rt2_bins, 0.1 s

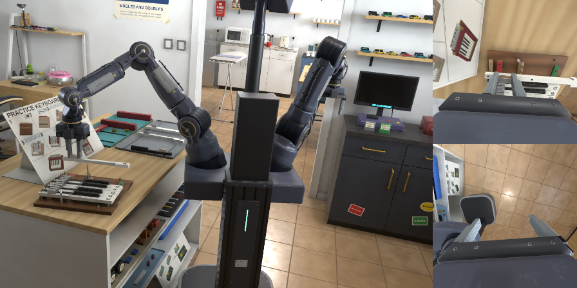R 286 -425 1108, 0 0 -100, 0 -100 0, 110. L -37 652 969, 0 -1 -100, -16 -99 1, 27. Base. Camera -1364 230 1544, 93 -8 -35, -6 -100 8

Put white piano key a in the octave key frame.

0 128 128 128 128 128 128 0 120 130 123 128 128 128 254 128 128 128
